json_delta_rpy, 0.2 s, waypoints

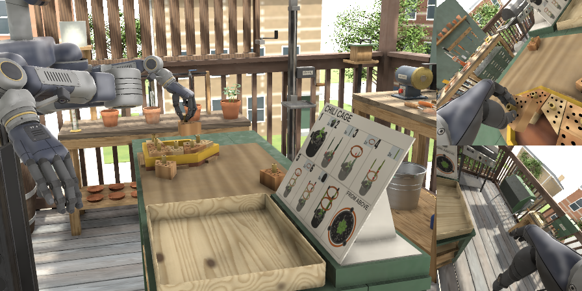R 323 -573 249, 3 -3 -100, 78 -63 5, 96, tips 15 -12 123, 21 106 124, 4 106 125, -13 107 122, -28 104 102. L 440 428 180, 5 -1 -100, -98 20 -5, 8, tips 15 -35 124, 24 -57 125, 6 -58 125, -10 -43 56, -22 -42 51. Base. Camera 657 -1353 559, -5 96 -27, 100 4 -3

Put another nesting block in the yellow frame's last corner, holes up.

{"right": {"position": {"x": 0.1, "y": 0.0, "z": 0.2}}, "left": {"position": {"x": -13.1, "y": 40.7, "z": -2.8}, "rotation": {"roll": 0.0, "pitch": 0.1, "yaw": -4.5}, "grip": 0.00, "thumb": {"thumb_x": 0.9, "thumb_y": -10.7, "thumb_z": -3.1}, "index": {"index_x": -1.1, "index_y": 4.7, "index_z": -1.7}, "middle": {"middle_x": -0.3, "middle_y": 5.7, "middle_z": -2.7}, "ring": {"ring_x": -0.1, "ring_y": -0.3, "ring_z": -0.1}, "little": {"little_x": 0.4, "little_y": 0.0, "little_z": -0.1}}}
